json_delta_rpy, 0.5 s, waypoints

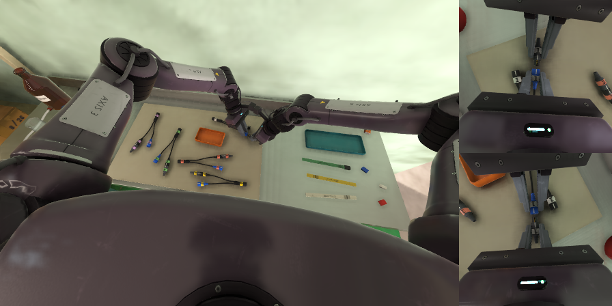R 523 -45 21, 20 39 -90, 91 -42 1, 15. L 547 4 19, -20 -39 -90, -91 42 2, 16. Base. Camera 120 9 627, 45 7 -89, 15 -99 0

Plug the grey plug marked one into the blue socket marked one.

{"right": {"position": {"x": 5.6, "y": 11.8, "z": -0.7}, "rotation": {"roll": -0.1, "pitch": -0.2, "yaw": 0.0}, "grip": 0.00}, "left": {"position": {"x": -0.6, "y": 0.0, "z": 2.4}, "rotation": {"roll": 0.4, "pitch": 0.0, "yaw": 0.0}, "grip": 0.00}, "base": {"forward": 0.0, "left": -0.1, "turn_left": 0.0}}
